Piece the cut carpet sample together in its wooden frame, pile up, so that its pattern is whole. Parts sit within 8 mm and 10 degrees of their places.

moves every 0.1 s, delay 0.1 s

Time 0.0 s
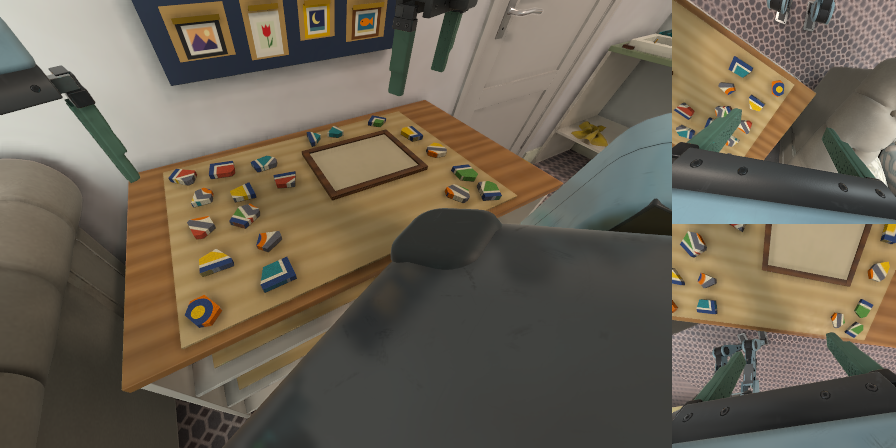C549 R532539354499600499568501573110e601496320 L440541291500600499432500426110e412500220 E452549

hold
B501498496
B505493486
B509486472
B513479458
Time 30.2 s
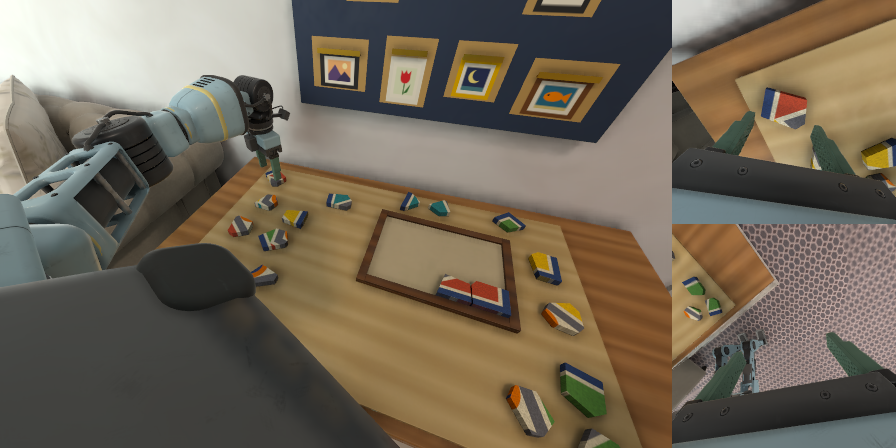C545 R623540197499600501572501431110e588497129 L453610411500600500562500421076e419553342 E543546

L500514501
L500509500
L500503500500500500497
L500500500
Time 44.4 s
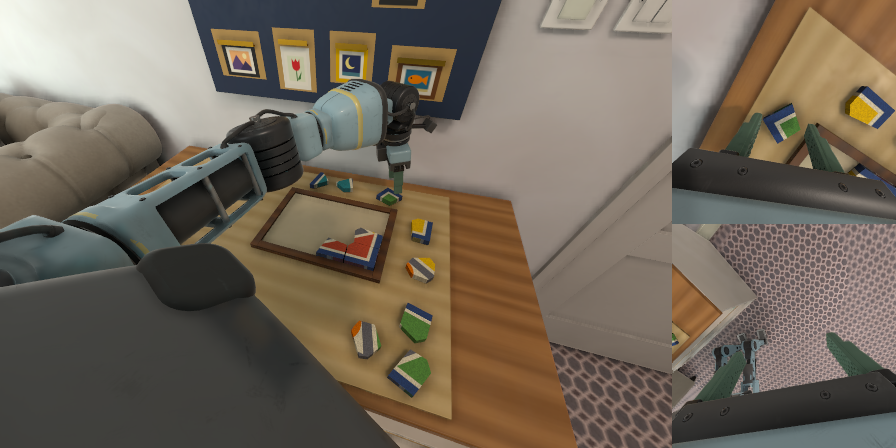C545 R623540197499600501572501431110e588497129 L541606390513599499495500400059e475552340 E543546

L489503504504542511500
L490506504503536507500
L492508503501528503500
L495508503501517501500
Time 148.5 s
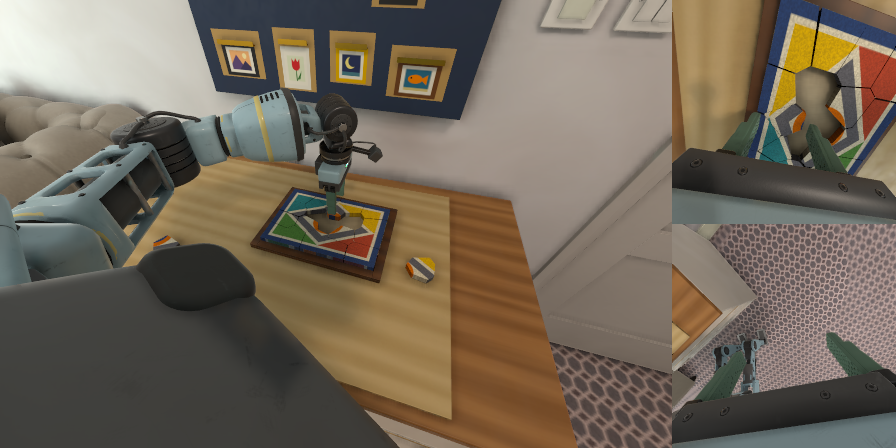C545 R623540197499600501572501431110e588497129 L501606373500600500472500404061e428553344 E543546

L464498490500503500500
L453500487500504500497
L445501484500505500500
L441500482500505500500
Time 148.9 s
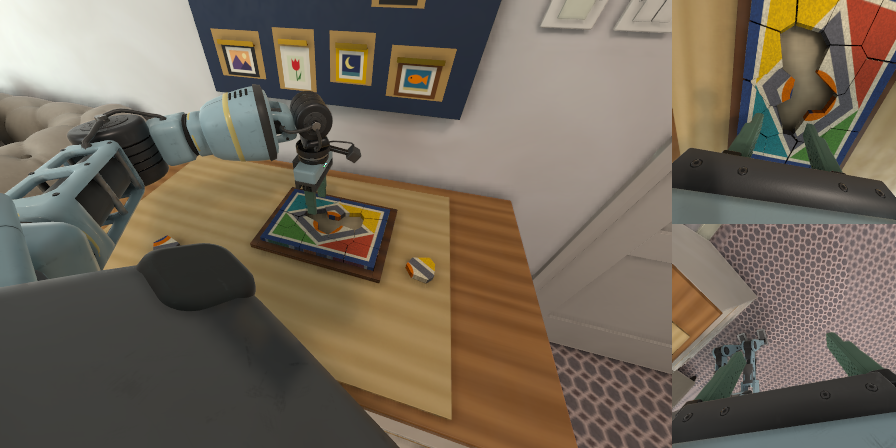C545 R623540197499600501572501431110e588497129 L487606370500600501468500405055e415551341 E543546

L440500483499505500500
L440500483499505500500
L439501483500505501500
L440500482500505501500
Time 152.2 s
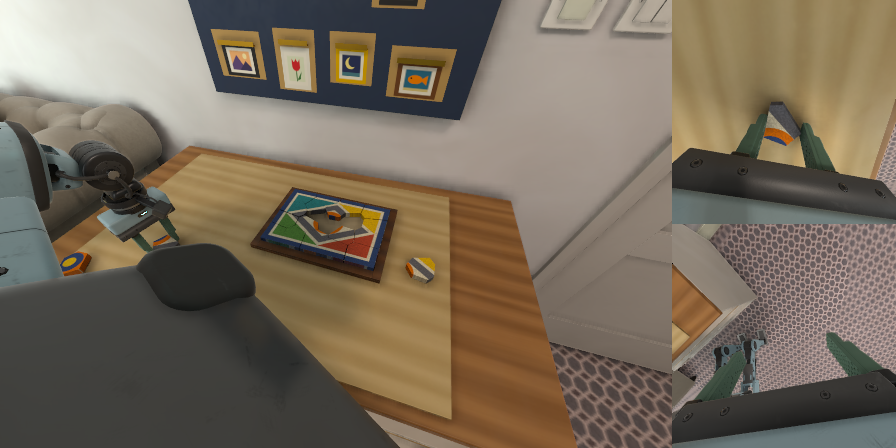C545 R623540197499600501572501431110e588497129 L402615346500600500445500417044e365527286 E543546

L509479502500491500500e500499499
L518482504500482500500e502500507
L528489507499473500500e504503517
L536495510499465499500e508506527
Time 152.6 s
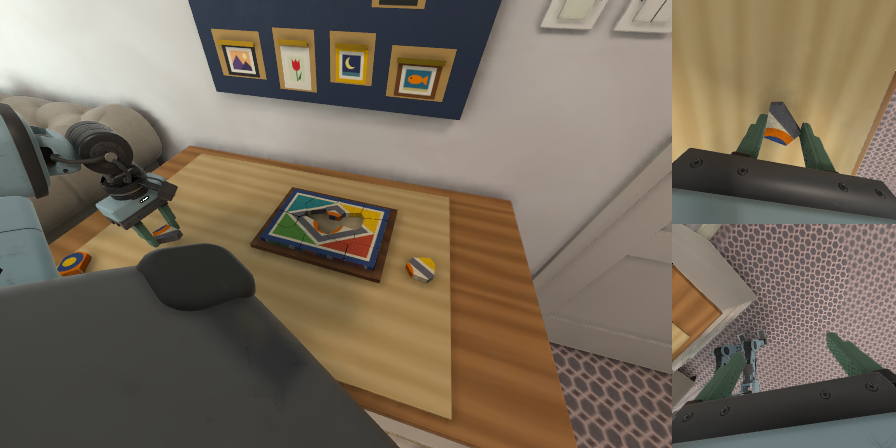C545 R623539197499600501572501431110e588497130 L407607347500600500461500408044e365527286 E543546

L541499511500459499500e510509531
L542500511500457500500e512511533
L543500511500457500500e515513535
L544500511500456499500e517515535
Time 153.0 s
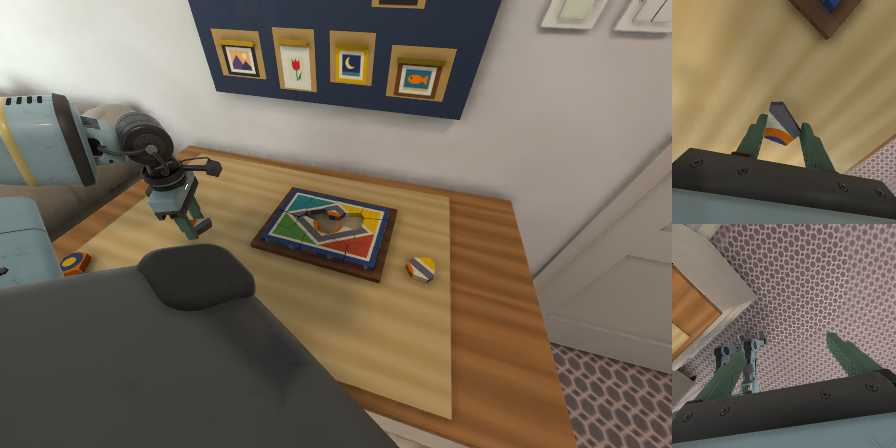C545 R623539197499600501572501431110e588497129 L425606352500600500520500402044e370530299 E543546

L544500512500455499500
L545500512500454499500
L546500511500454500500
L547500512500453500500
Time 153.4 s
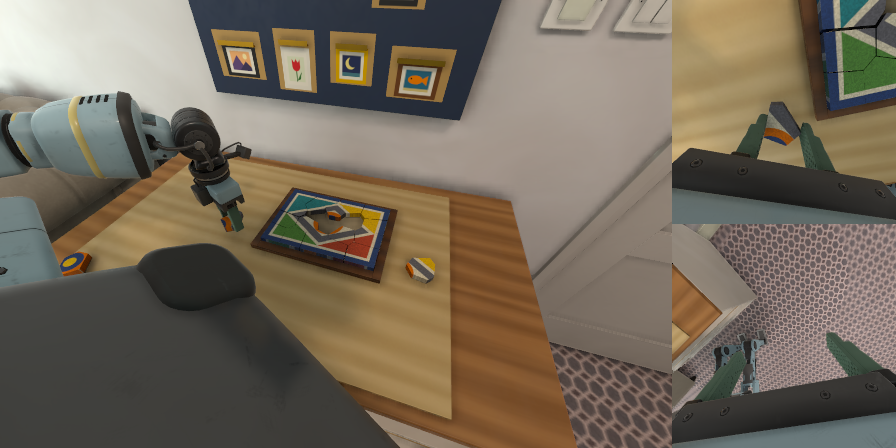C545 R623540197499600501572501431110e588497129 L444607356500600500576500435044e378537314 E543546

L547500512500452499500
L547500512500452499500
L547499512500452499500
L548500513500451500500
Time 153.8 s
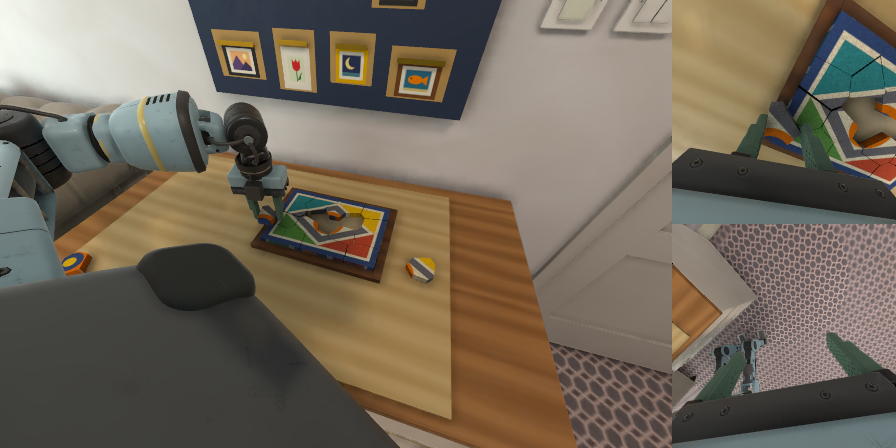C545 R623540197499600501572501431110e588497129 L464607361500600500600500499044e392545328 E543546

L547501513500452500500e542513525
L545502511500454499500
L537502510500462499500
L528504507500471500500
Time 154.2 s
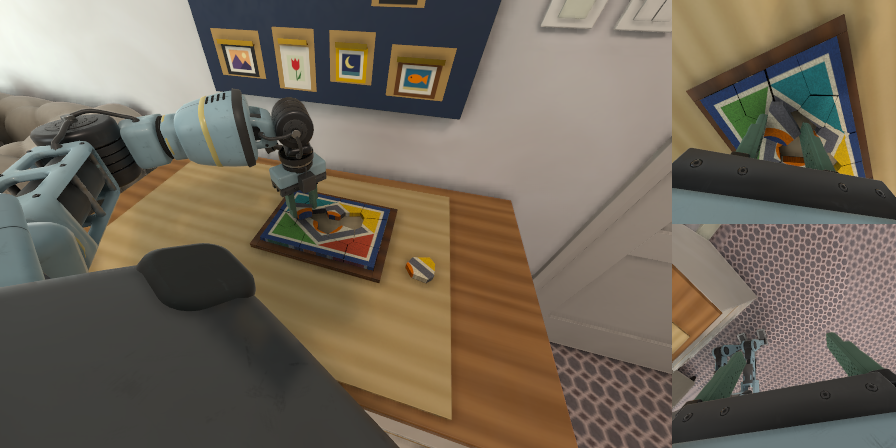C546 R623539197499600501572501431110e588497129 L484607366500600500578500563044e409550338 E543546

L518504505500481500500
L510503502500490499500
L504502501500496499500
hold
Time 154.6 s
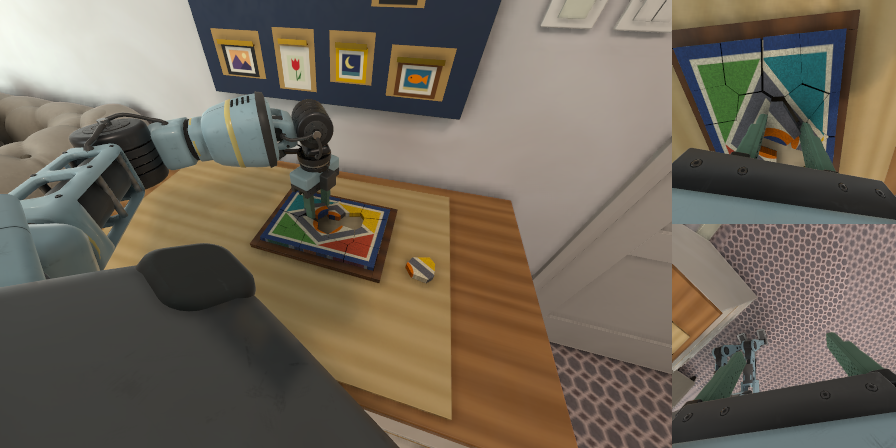C545 R623539197499600501572501431110e588497129 L491608368500600500560500580044e418553341 E543546

hold
hold
L499502500
L499504501500499500500
L499504501
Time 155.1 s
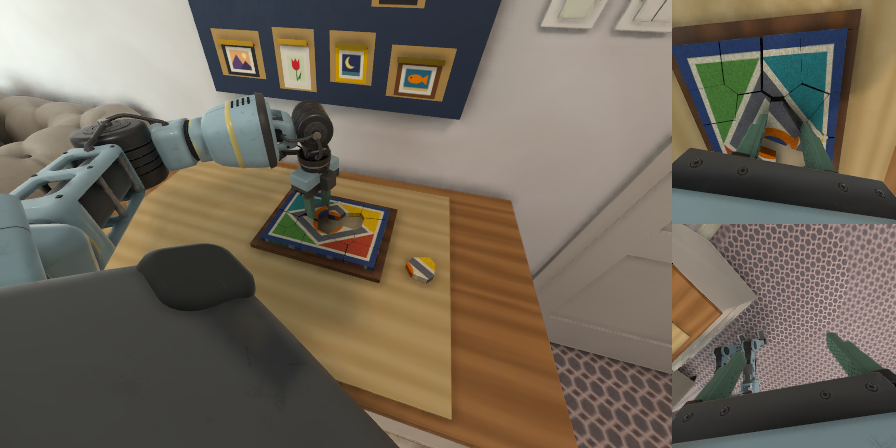C545 R623539197499600501572501431110e588497129 L491609368501600500560500580044e418553341 E543546

L500503500
L500503500
L500503500
L499502500
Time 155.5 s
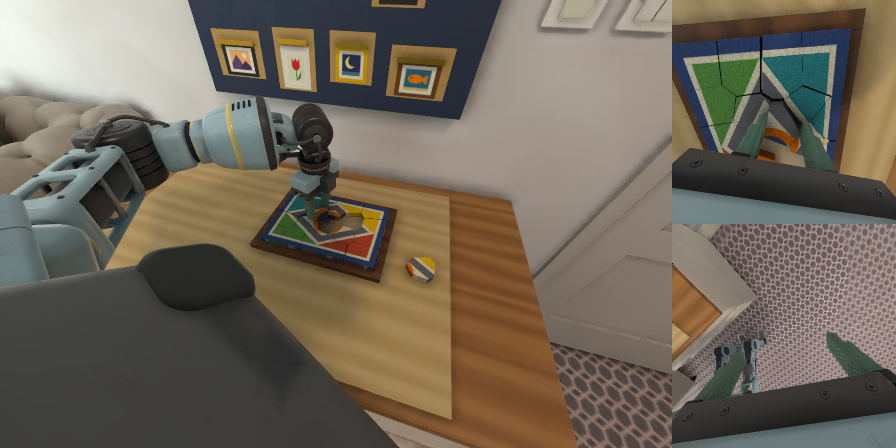C545 R623539197499600501572501431110e588497129 L491611368500600500559500580044e418554341 E543546

L498501501
L498501501
hold
hold
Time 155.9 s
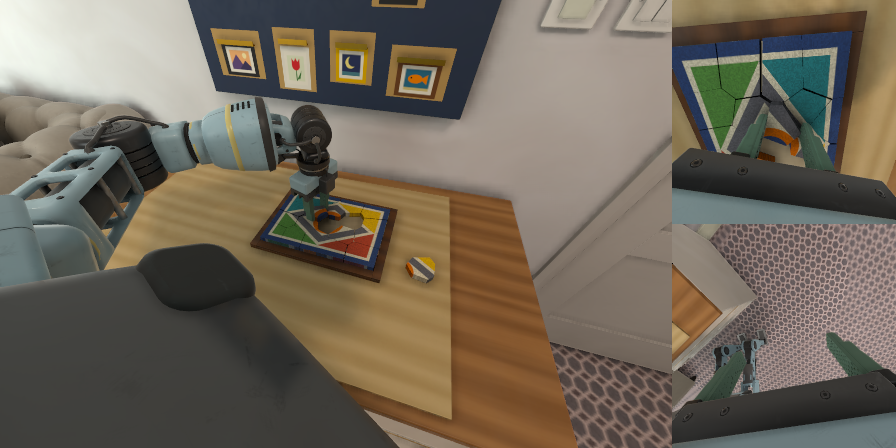C545 R623539197499600501572501431110e588497129 L490611368500600500559500580044e418554341 E543546

hold
L500500500500500501505
hold
L500500500500500500500
hold
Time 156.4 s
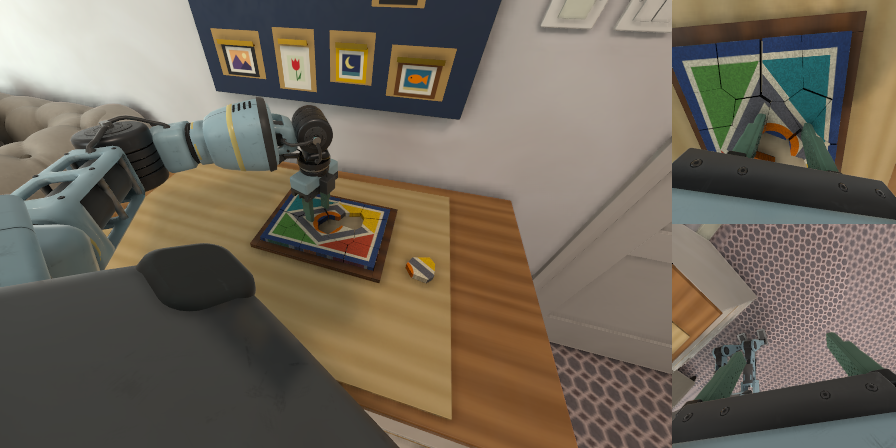C545 R623539197499600501572501431110e588497129 L490611368500600500559500580049e418554341 E543546

L500495500
L500487500
L496483498500500500517
L488488496
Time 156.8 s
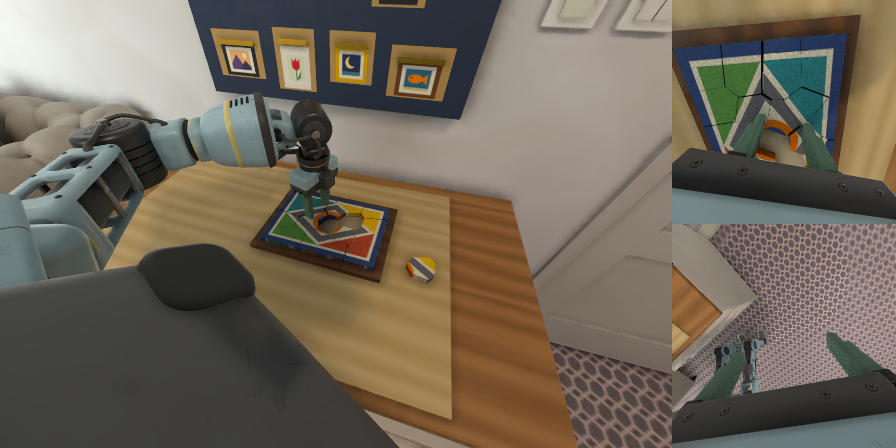C545 R623539197499600501572501431110e588497129 L490608368500600500559500580049e418553341 E543546

L476494493
L463498490
L452500487500499500500
L444501485
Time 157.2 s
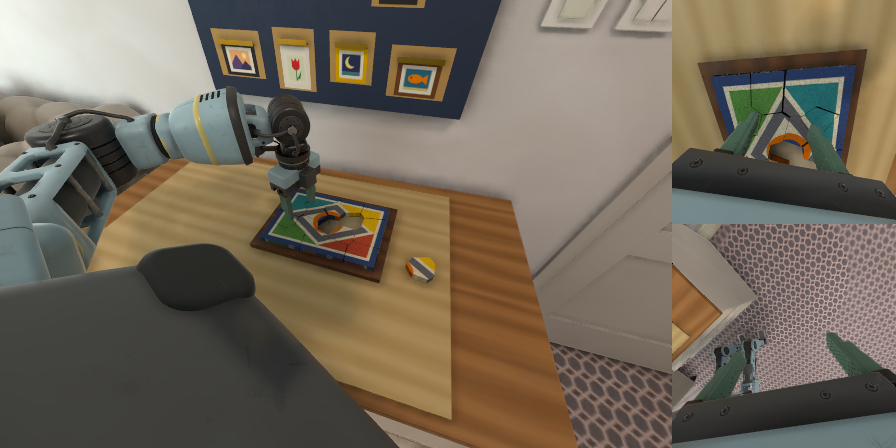C545 R623539197499600501572501431110e588497129 L478605365500600500559500580066e408550338 E543546

L439501483500499500500
L438500482
L437500482499499500500
L437500483e462476454
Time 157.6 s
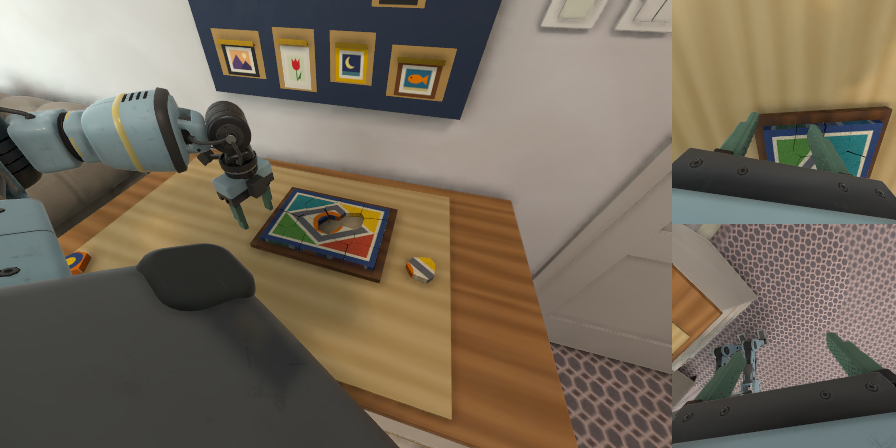C545 R623539197499600501572501431110e588497129 L448605357500600500558500582066e382538318 E543546

L438500483500499500500e467477451
L437500483500499500500e471479449
L438500482500499501500e477480450
L438500483e483482452
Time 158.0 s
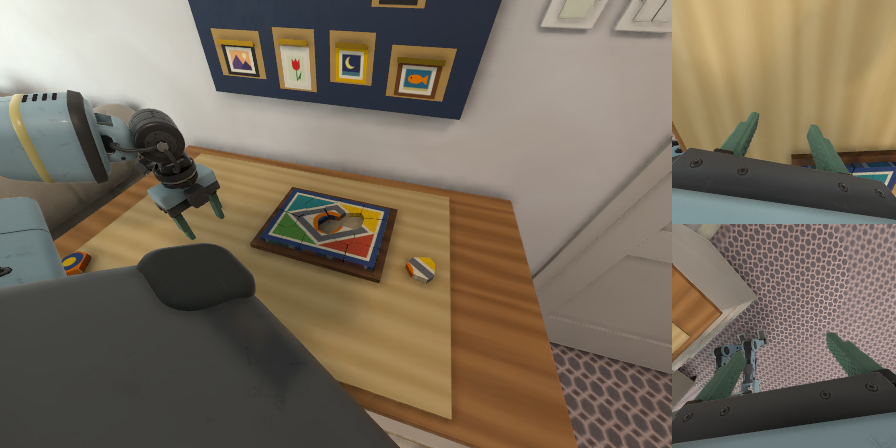C545 R623540197499600501572501431110e588497129 L425606351501600500557500582066e371532302 E543546

L437501483499499501500e486484452
L438500483e490488455
L437500483500499500500e493491458
L437500483500499500500e495494461
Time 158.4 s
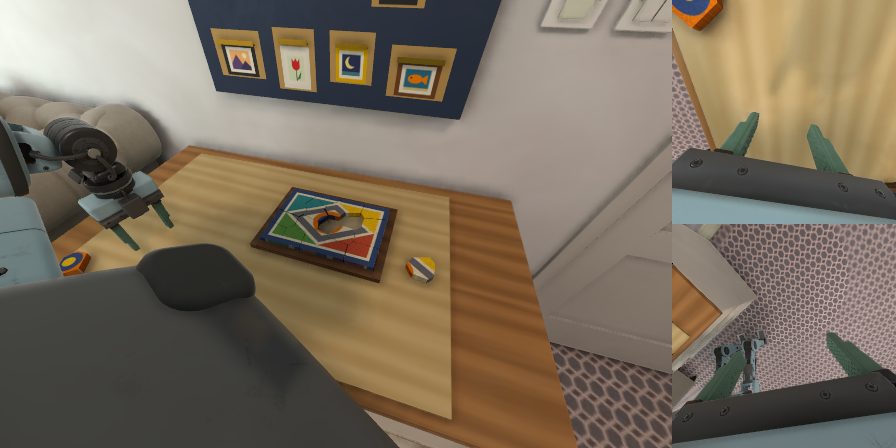C545 R623539197499600501572501431110e588497129 L398605344500600500556500583066e365524282 E543546

L438501483500499500500e497496466
L439503483e498500471
L445504485500499501500e498504477
L455506488
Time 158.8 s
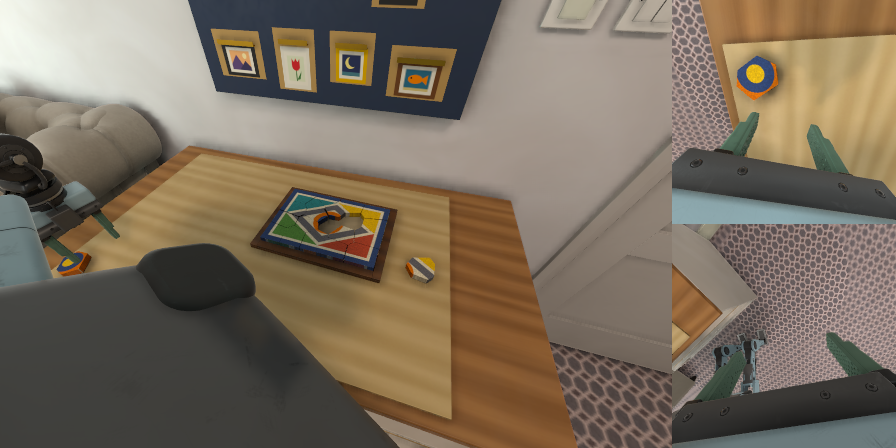C545 R623540197499600501572501431110e588497129 L371606337501600500555500584066e363523266 E543546

L469506491
L482505495
L492503498
hold
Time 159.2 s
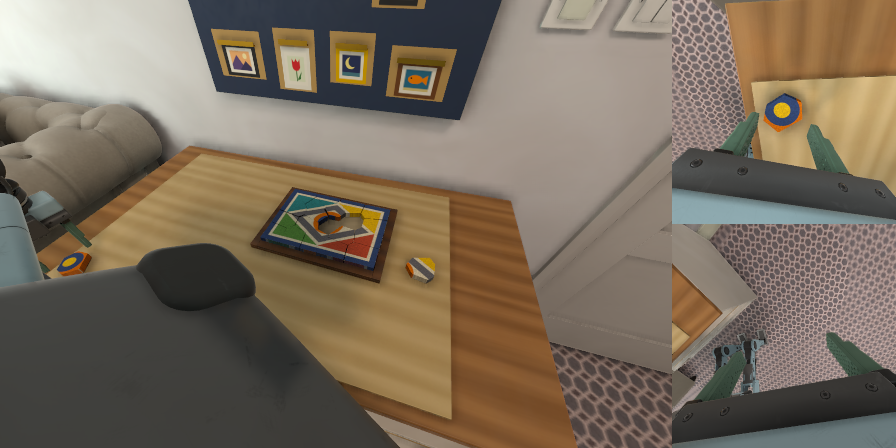C545 R623540197499600501572501431110e588497129 L360609334500600500554500584066e362525262 E543546

hold
L500500500
hold
L500504500500499500500
L500512501
L500516501500500500497
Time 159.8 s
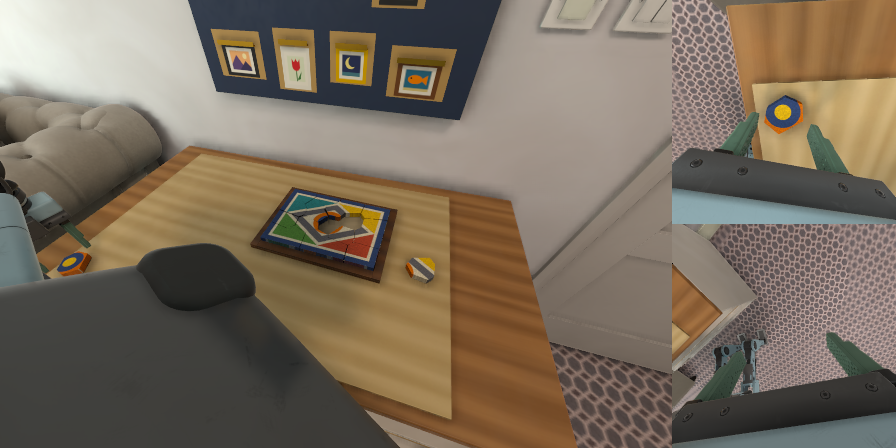C545 R623540197499600501572501431110e588497129 L359609334500600500554500584066e362525262 E543546

L500516501500500500496e498510503
L500512500e499507502
L500506500
L500501500500500500497
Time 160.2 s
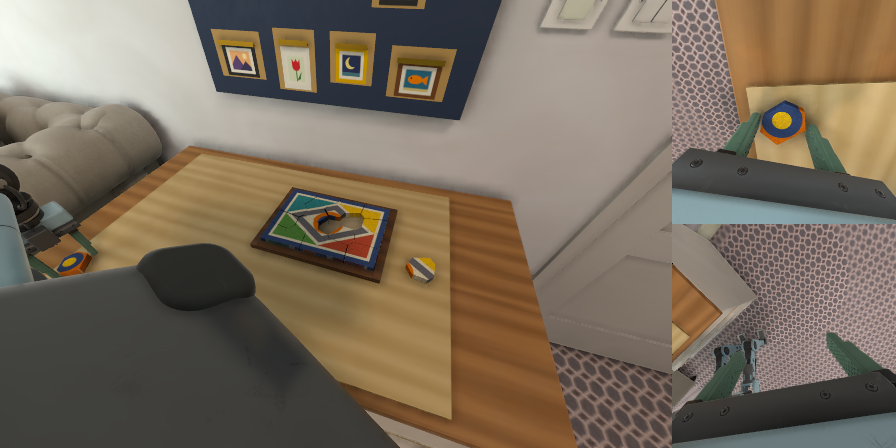C545 R623540197499600501572501431110e588497129 L359616334500600500554500584062e362528264 E543546

L500500500500500500496
L500500500500500500497
hold
L500500500500500500497
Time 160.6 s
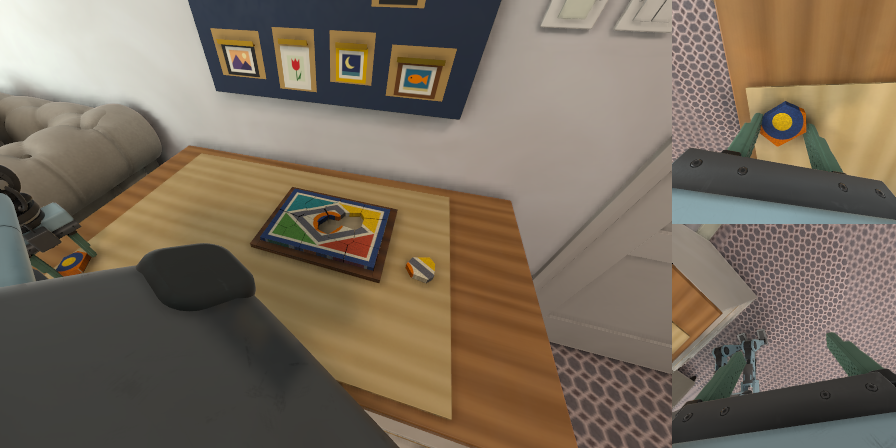C545 R623539197499600501572501431110e588497129 L359616334500600500554500584056e362528264 E543546

hold
L500496500
L500488500
L504482501500501500500
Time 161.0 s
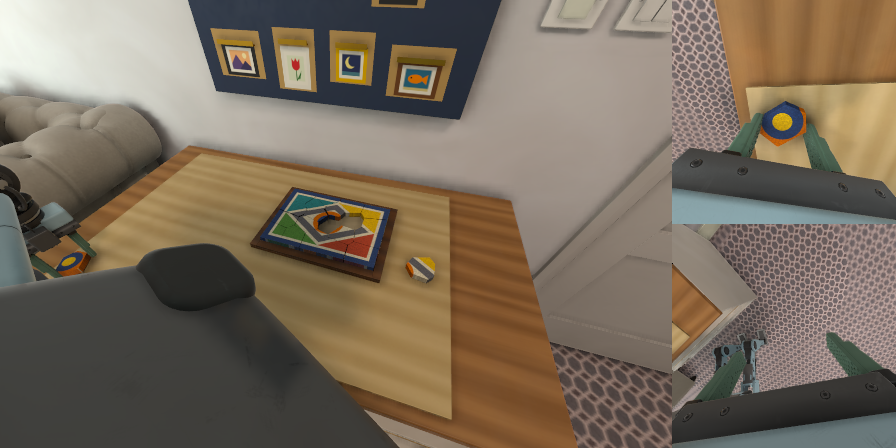C545 R623539197499600501572501431110e588497129 L359614334500600500554500584056e362527263 E543546

L512480502500503500500
L525483504500506500500e501494499
L539490507500509500500e500498505
L551496510500511500500
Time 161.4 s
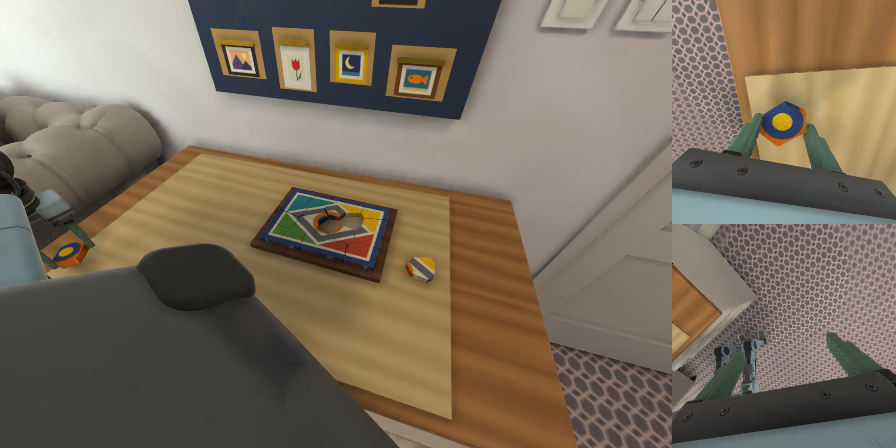C545 R623539197499600501572501431110e588497129 L365608335500600500557500582056e363524263 E543546

L560499512500513500500
L566499513500514500500e502501530
L566500512500514499500e503506534
L567500512500515499500e505509540
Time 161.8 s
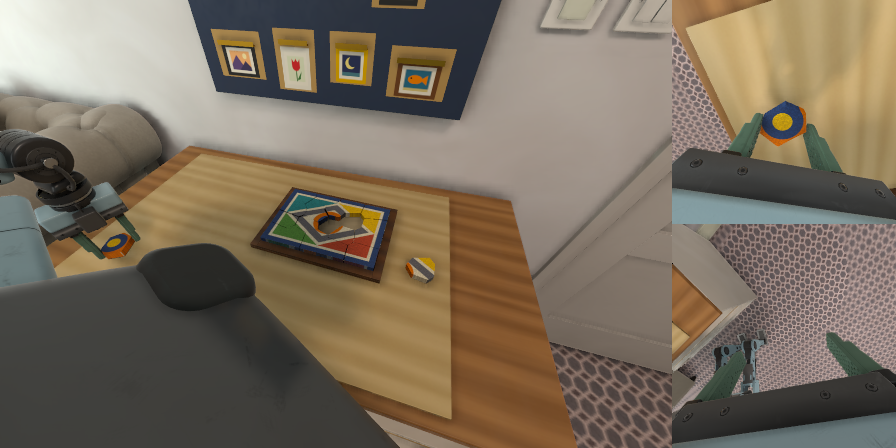C545 R623540197499600501572501431110e588497129 L389607339499600500571500570056e363523272 E543546

L567500512500515500500e508511546
L567500513500515500500e512513550
L567500513500514500500e517517554
L566500512500514500500e521521554
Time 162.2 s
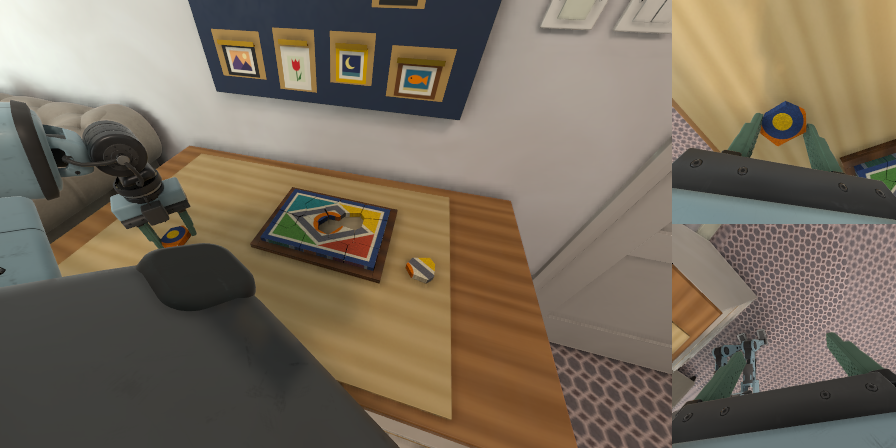C545 R623539197499600501572501431110e588497129 L418606344500600500585500552056e367528291 E543546

L567499513500515499500e528523555
L566500513500515499500
L567500512500515500500
L566500512500514500500
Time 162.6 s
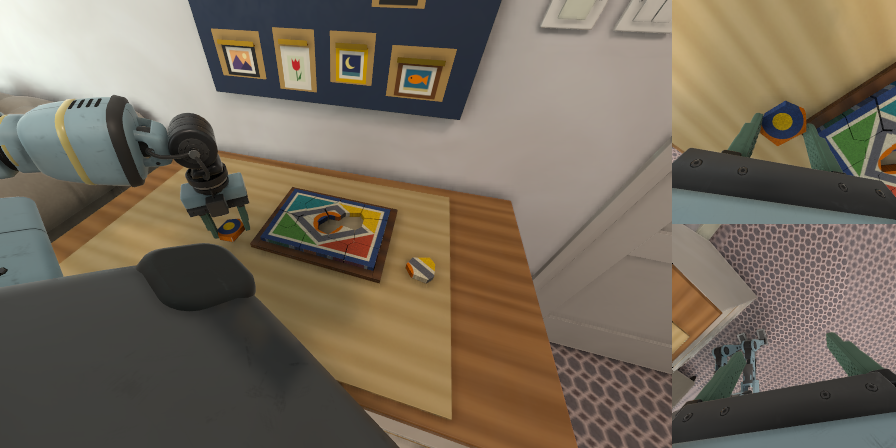C545 R623540197499600501572501431110e588497129 L447606349500600500595500533056e379537315 E543546

L567500513500514499500
L567500513500515499500
L565501512501515500500e559517534
L558503510501513500500e554512526
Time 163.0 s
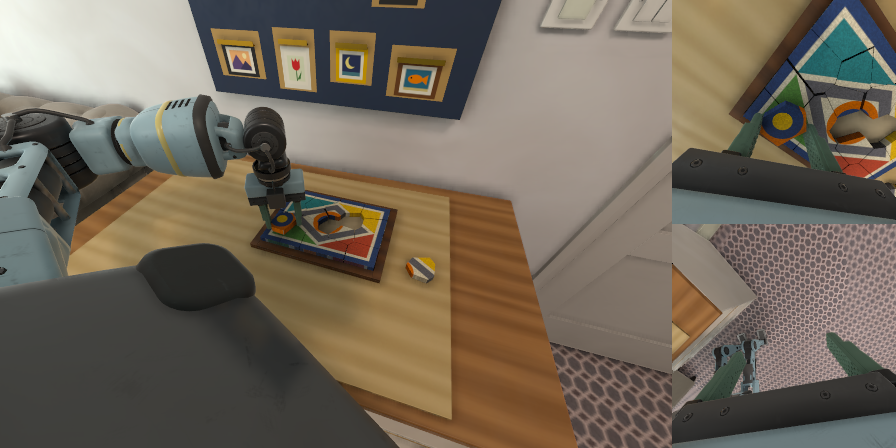C545 R623539197499600501572501431110e588497129 L475606355500600499599500512056e401549334 E543546

L547504509501510500500
L532505506500507500500
L519503504500504499500
L508502502500502499500
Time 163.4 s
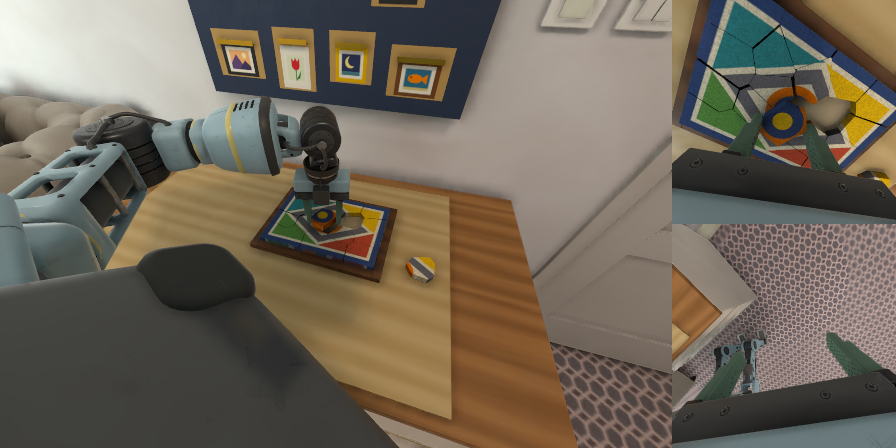C545 R622539197499600501572501431110e588497129 L496608358499600500600501496056e420553342 E543546

hold
hold
L500500500
hold
L500502500
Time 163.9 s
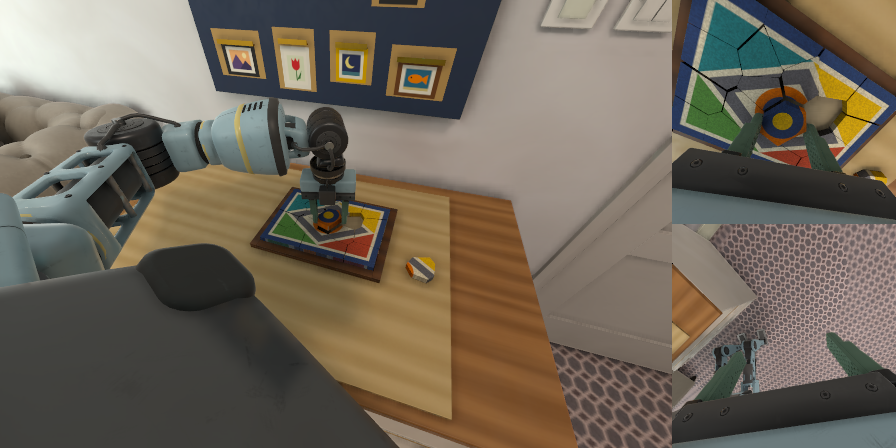C545 R623539197499600501572501431110e588497129 L498608359500600500600500494056e422553343 E543546

L500505500
L500506500
L501505500
L500503499
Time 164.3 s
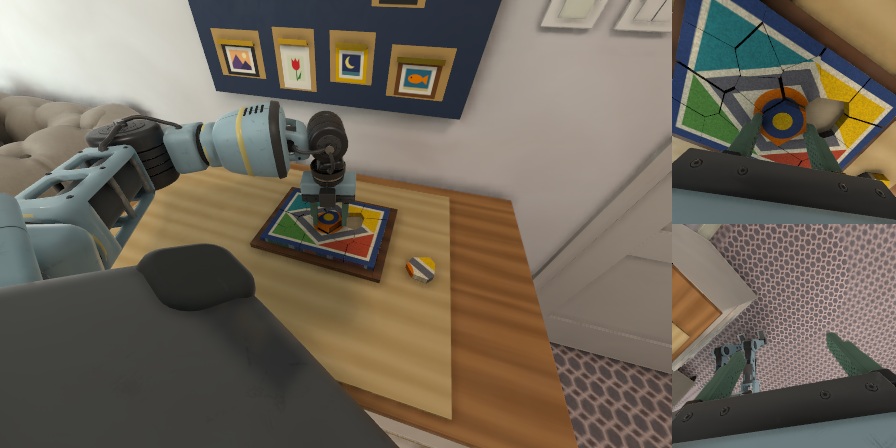C545 R623539197499600501572501431110e588497129 L498611358500600500600500494056e422554343 E543546

L499502498
L499501498
hold
hold
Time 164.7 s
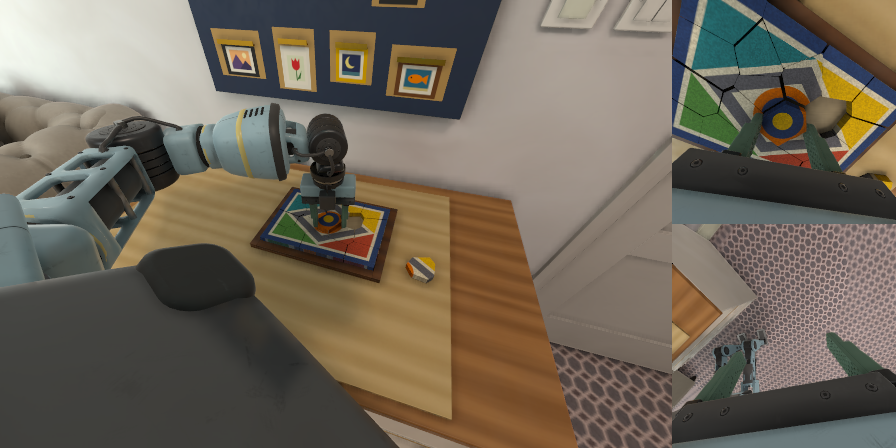C545 R623539197499600501572501431110e588497129 L498611358500600500600500494056e422554342 E543546

hold
L500500500500500500505
hold
hold
hold
